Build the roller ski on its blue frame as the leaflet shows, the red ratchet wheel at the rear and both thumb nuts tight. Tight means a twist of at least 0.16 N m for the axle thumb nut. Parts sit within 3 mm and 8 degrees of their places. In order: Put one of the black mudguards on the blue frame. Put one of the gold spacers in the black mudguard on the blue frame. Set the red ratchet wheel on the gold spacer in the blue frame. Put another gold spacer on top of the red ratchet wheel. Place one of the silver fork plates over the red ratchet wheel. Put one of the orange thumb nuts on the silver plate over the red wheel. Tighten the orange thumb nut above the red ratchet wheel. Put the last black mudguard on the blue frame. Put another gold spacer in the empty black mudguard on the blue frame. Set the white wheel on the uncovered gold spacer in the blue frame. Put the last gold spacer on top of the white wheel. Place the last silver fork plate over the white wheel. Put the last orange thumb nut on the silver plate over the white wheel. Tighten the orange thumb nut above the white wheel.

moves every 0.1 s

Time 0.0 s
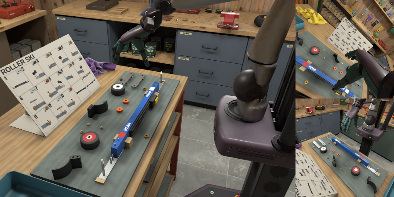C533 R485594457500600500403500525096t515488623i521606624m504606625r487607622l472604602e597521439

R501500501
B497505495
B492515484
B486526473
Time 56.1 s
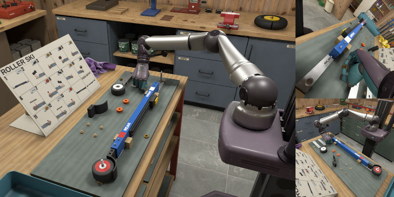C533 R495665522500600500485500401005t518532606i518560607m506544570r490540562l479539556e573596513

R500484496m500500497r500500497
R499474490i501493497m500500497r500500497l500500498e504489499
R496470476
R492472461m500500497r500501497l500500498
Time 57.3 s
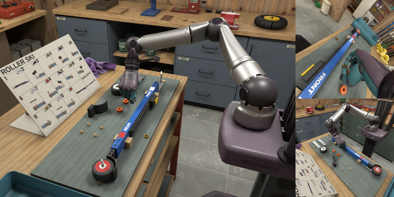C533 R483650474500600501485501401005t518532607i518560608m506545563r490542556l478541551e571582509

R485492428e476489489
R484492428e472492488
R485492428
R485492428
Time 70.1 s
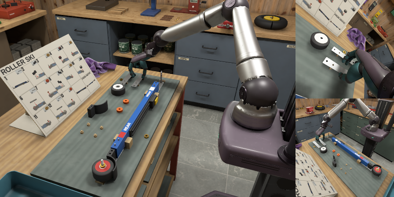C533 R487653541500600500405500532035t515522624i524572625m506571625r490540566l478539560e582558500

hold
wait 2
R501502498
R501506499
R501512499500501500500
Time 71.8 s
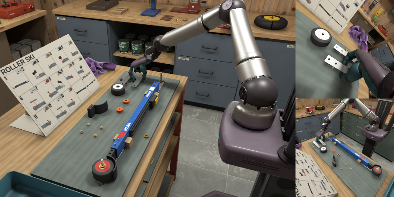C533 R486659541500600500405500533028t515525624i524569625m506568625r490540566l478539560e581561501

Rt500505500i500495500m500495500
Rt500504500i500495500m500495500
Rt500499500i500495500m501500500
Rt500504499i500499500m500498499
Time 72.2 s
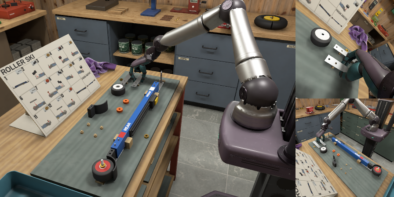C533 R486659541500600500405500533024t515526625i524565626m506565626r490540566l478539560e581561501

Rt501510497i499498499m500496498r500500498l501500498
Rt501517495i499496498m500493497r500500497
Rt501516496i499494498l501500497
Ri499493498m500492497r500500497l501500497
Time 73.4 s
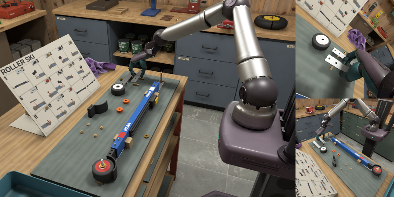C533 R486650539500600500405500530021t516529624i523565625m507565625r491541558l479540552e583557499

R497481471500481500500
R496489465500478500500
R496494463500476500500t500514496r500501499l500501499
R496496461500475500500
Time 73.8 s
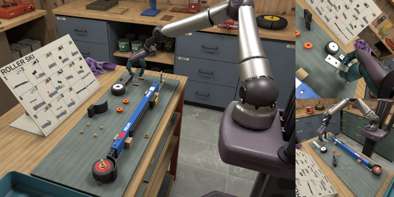C533 R485645529500600500400500507021t516529624i523565625m507565625r490541557l479541551e588558500

R497496461500475500500e509517511
R496496461499475500500
R496496461499476500500
R496496461499476500500
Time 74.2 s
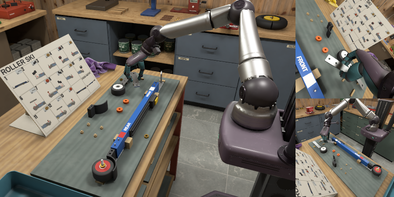C533 R484644516500600500402500478021t515529624i523565625m507565625r490542556l478542551e590563503

R496496460500475500500
R496496460500475500500
R496497461500475500500
R496497461500475500500
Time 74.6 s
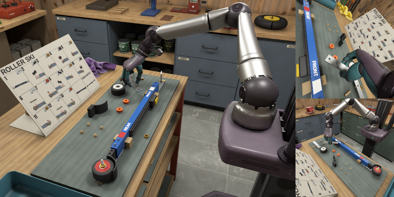C533 R482644503500600501412501452021t515529624i523565625m507565625r490542556l478542551e588567505

R496496461499475500500
R496496461499475500500
R496496461499476500500
R496496461500476500500
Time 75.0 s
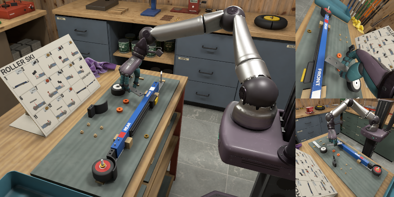C533 R481643491500600500430500429021t515529624i523565625m507565625r490542556l478542551e583570507

R496496460500476500500e479511502
R496496461500475500500
R496496461500475500500
R496497461500475500500
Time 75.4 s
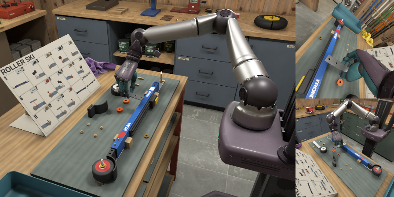C533 R479642478500600500452500412021t515529624i523565625m507565625r490542556l478542551e576574507

R496496461500476500500
R496496461500476500500
R497496461500475500500
R496496461499475500500
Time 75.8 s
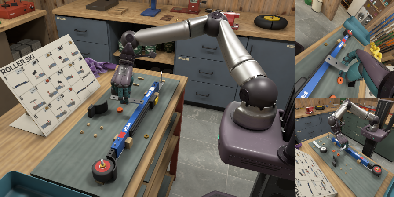C533 R477641465500600500478500402021t515529624i523565625m507565625r490542556l478542551e566575505

R496496461499475500500
R496496461500476500500
R496497461500476500500e465508487
R497497461500476500500e464510486
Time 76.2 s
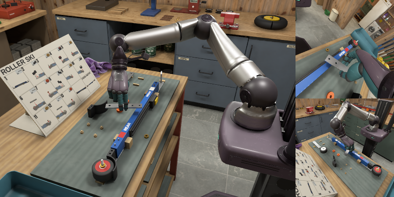C533 R476639453500600500507500400021t515529624i523565625m507565625r490542556l478542551e555577502

R497497461500475500500
R496496462500475500500
R496496462500475500500
R496496461500476500500
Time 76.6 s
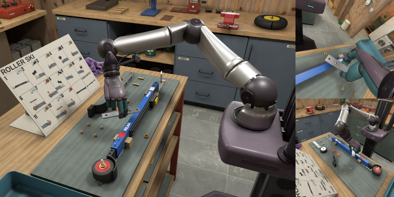C533 R474639440500600500535500406021t515529624i523565625m507565625r490542556l478542551e543580496

R497496461500476500500
R497496461500475500500
R497497462500475500500
R496497462500475500500
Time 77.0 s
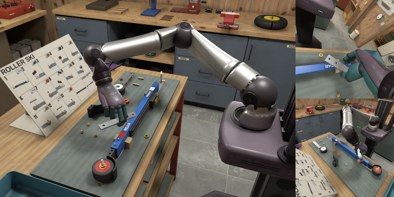C533 R473638429500600500557500418021t515529624i523565625m507565625r490542556l478542551e532581486

R496496462500476500500
R496496462500476500500e468506462
R497496461500475500500t502513496m499492497r500501500e470508461
R497497462500475500500
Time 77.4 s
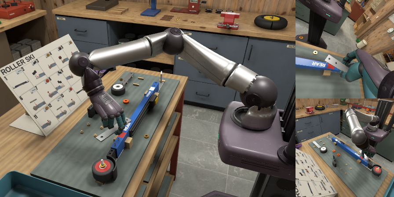C533 R471637414500600500580500439021t515529624i523565625m507565625r490542556l478542551e522583474

R497498463500476500500
R497501466501478500500
R498506473501483500500e484503466
R499510481500488501500e489498474
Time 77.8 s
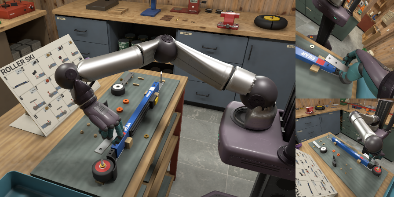C533 R470637404500600500592500460021t516528624i523565625m506564625r490543556l478542551e514584461

R500511490500493501500e495497485
R501508496t500514496
hold
hold
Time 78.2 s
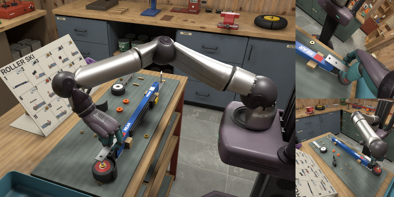C533 R470640400500600500595500468021t516528624i523565625m506564625r490543556l478542551e513584458

R501500501
hold
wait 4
Rt499513496i500493498
R502499502
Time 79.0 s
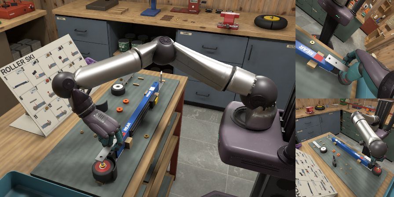C533 R470641400500600500595500468021t515528624i524565625m506564625r490543556l478542551e513584458

hold
hold
R502499501
Rt502514497i499495499
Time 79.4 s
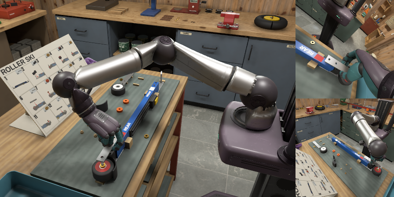C533 R470641401500600500595500468021t514528624i524564625m506564625r490543556l478542551e513584458

hold
hold
hold
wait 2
R501500500
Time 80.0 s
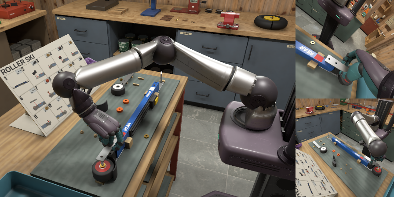C533 R470641401500600500595500468021t515528624i524565625m506564625r490543556l478542551e513584458

R501501500500500499500
R500504500500499499500
R500505501i499493498
R500506501
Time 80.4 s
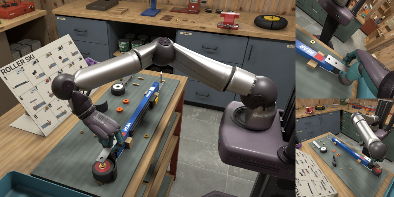C533 R470642400501600500595499468021t515528624i524565625m506564625r490543556l478542551e512584457

R501506501
R501505501
R502503501
hold
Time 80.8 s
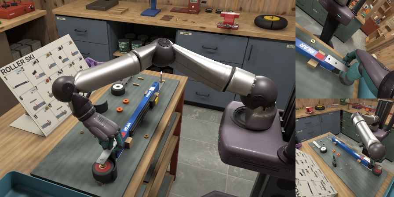C533 R470644400501600500595499468021t515528624i524564625m506564625r490543556l478542551e512585457

hold
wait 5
R501501500
R501502501
R501505501
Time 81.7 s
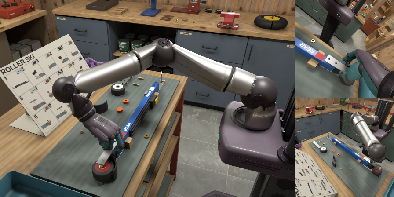C533 R470644401501600500595499468021t515528624i524564625m506564625r490543556l478542551e512585457

R501506501
R501508501
R501508500
R502506500
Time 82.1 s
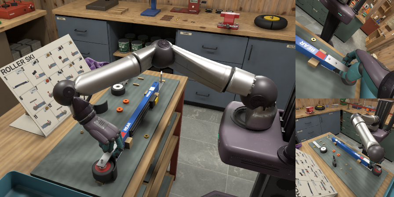C533 R469647401501600500595499468021t515528624i524564625m506564625r490543556l478542551e512587458

R502504500
hold
R501501501
hold
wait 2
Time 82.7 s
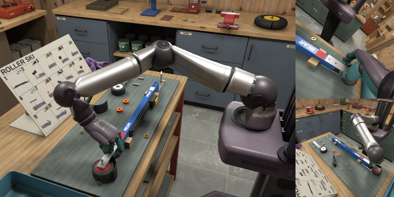C533 R469648401501600500595499468022t515528624i524565625m506564625r490543556l478542551e512587458

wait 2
Rt500507498i499497499m500497499
Rt500499500i500499500m500499500
Rt500498500i500502500m500502500
Rt500496500i500504500m500504500
Rt500493500i500509500m500509500r500499502l500499501
Ri500507500r500499504l501497503
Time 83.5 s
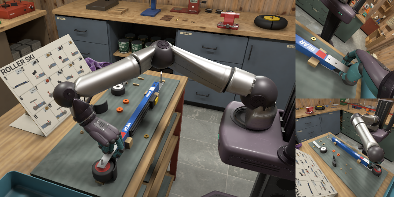C533 R469648401501600500595499468030t515524624i524569625m506569625r490543556l478542551e512587458

Rt500496500m500505500l501498505
Rt500499500m500501500r500499507l500499503
R502496500r500499505l500500502
R502492500r500499505l500501503
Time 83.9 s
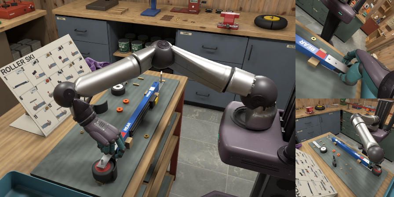C533 R469648401501600500595499468039t515520624i524573625m506574625r490541563l478539555e512587458

R501485504
R501477510500501500500l500500503
R501476524500502500500
R501482539500504500500
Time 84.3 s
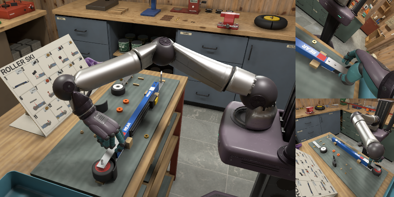C533 R469643402501600500595499468039t515520624i524573625m506573625r490540566l479540558e513584459

R501492554500506500500
R501500564500507500500l501500501e520490533
R501506569500507500500
R501508571500507500500
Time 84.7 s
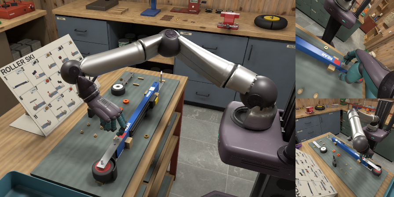C533 R469641419501600500592499462039t515520624i524573625m506573625r490540566l479539559e519581470

R501508572500507500500
R500509572500507501500
R500509572500508501500
R501509572501508501500e516510525
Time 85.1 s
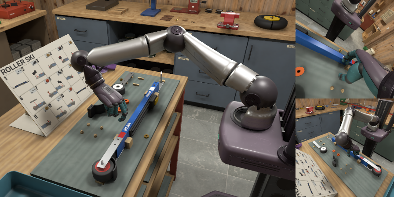C533 R469644446500600500589500454039t515520624i524573625m506573625r490540566l479539560e526581480

R501509570501507500500
R501510567500507500500
R501514558500506500500
R501516545500505500500
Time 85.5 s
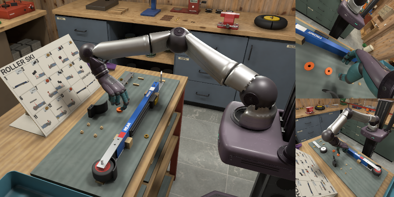C533 R469648468500600500584500446039t515520624i524573625m506573625r490540566l479539560e530585486

R501517528
R501513514
R501508505
hold
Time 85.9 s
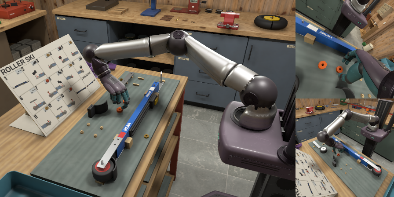C533 R469653476500600499583499444039t515520624i524573625m506573625r490540566l479539560e530588487

hold
R501500499
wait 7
R500499499
hold
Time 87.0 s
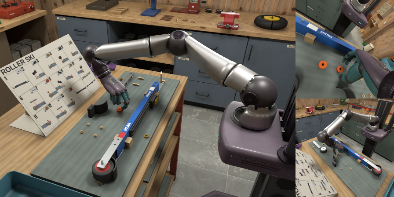C533 R468653475500600500583500444039t515520624i524573625m506573625r490540566l479539560e530588487

hold
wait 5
R502503500
R502507500
R502513500
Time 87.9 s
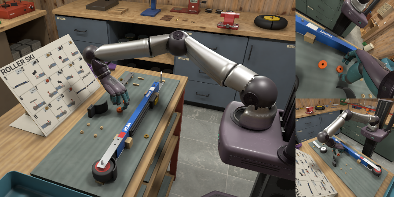C533 R469654475500600500583500444039t515520624i524573625m506573625r490540566l479539560e530589487

R501515499
R501514499
R501509499
R501505500
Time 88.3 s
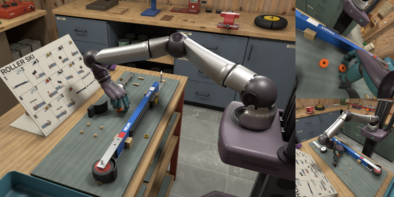C533 R469659475500600500583500444039t515520624i524573625m506573625r490540566l479539560e529591488

hold
hold
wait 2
Rt500505500i500495500m500495500
hold
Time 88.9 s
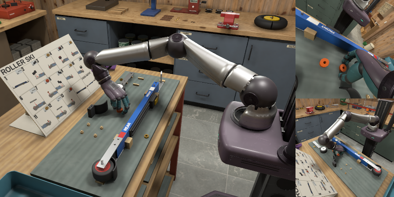C533 R468659475500600500583500444037t515521624i524573625m506573625r490540566l479539560e529591488

Rt500505500i500495500m500495500
Rt500504500i500495500m500495500
Rt500504500i500495500m500495500
Rt500504500i500495500m500495500
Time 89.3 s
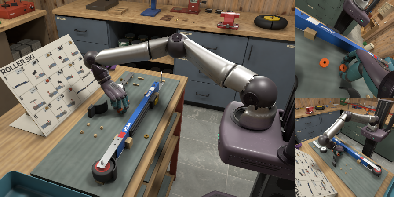C533 R468659475500600500583500444024t515527625i524566625m506566626r490540566l479539560e529591488

Rt500505500i500495500m500495500
Rt500501500i500499500m500499500
Rt500507498i499498499m500497498r500500499l500500499
Rt501512496i499496498m500495497r500500497l500500497
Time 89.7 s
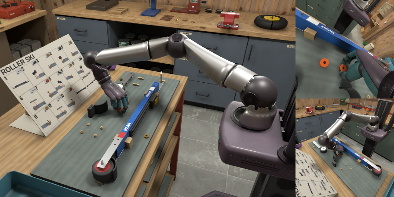C533 R469659475500600500583500444022t515527625i524564626m506564626r490540566l479539559e529591488

Rt501516495i499493498m500493497
Rt501514496r500500497
Rm500492497r500500497l501500498
Rl501500498
Rr500500497l500500498
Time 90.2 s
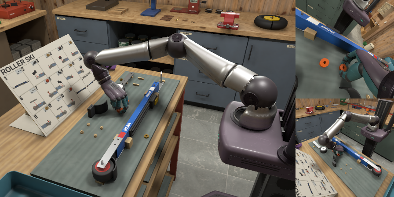C533 R468659475500600500583500444020t516529624i524563625m507564625r490540562l479540556e529591488

Rr500500497l500500498
hold
Rr499501497l500501498
hold
R501496499
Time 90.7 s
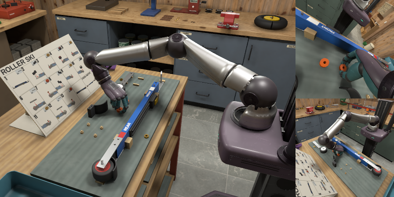C533 R468659475500600500583500444020t515529624i524563625m507564625r490541557l478541552e529591488

R501491496500499501500r500501499l500501499
R501484487500496501500
R500479475500493500500
R499478458500488500500r500501499l500501499e490489486
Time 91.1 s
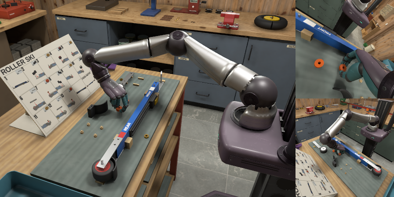C533 R468654471500600500586500448020t515529624i524563625m507564625r490542557l478541552e529588487

R498479444500485500500e486490481
R498482435500482500500
R498483432500481500500
R498483431500481500500
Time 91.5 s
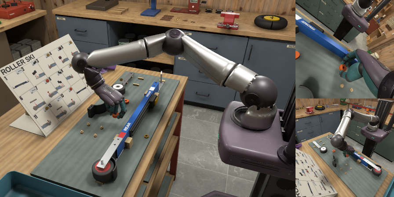C533 R467648450500600500594500466020t515529624i524563625m507564625r490542556l478542551e525584480

R498483431500481500500
R498483431500481500500e478486455
R498484431500480500500
R499484432500480500500
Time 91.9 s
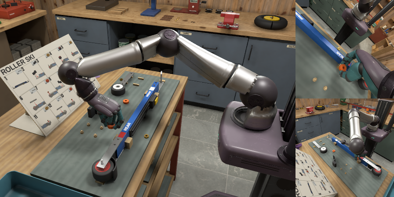C533 R466643427500600500599500488020t515529624i524563625m507564625r490542556l478542551e517580466

R499483432499480500500e482489445
R499483432499481500500e486481435
R498484432500481500500e492474423
R499486435500482500500e498473417
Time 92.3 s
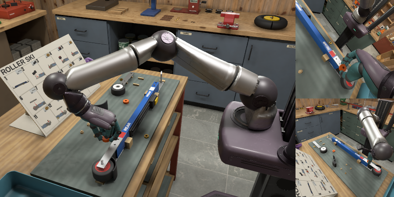C533 R465638404501600500599499510020t515529624i524563625m507564625r490542556l478542551e512575445

R499489440500483501500e503476414
R499495453500486501500e505487431
R499502466500490501500e503498452
R500507481500494501500
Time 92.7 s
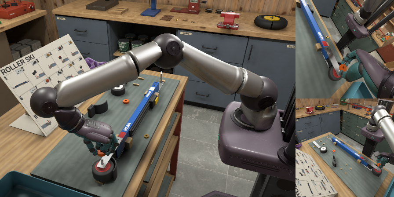C533 R465637389500600500597500525020t515529624i524563625m507564625r490542556l478542551e514569422

R501508492
hold
hold
R501500501
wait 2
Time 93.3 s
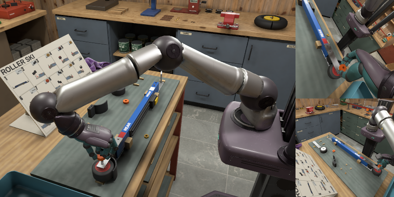C533 R465639387500600500596500527020t515529624i524563625m507564625r490542556l478542551e513570419

hold
hold
hold
hold
R502499501
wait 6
R502501501
R502502501
R501505501
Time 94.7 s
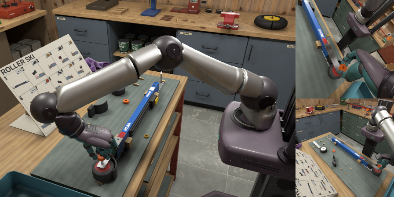C533 R465639387500600500596500527020t515529624i524563625m507564625r490542556l478542551e513570419

R501506500
R501507500
R502507500
R502507501
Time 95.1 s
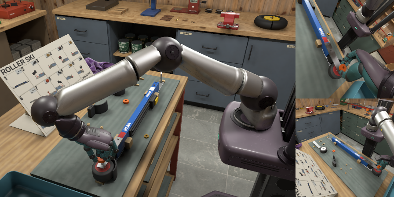C533 R465642387500600500596500527020t515529624i524563625m507564625r490542556l478542551e513571419

R502506501
hold
R501501501
hold
hold
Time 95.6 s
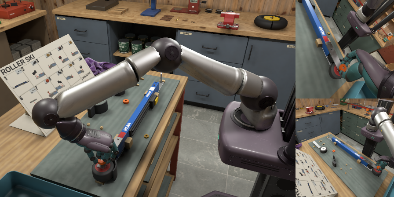C533 R465644387500600500596500527020t515529624i524563625m507564625r490542556l478542551e513571419

hold
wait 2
R501500501500523500500
R501500501500546500500
R501500501499565500500
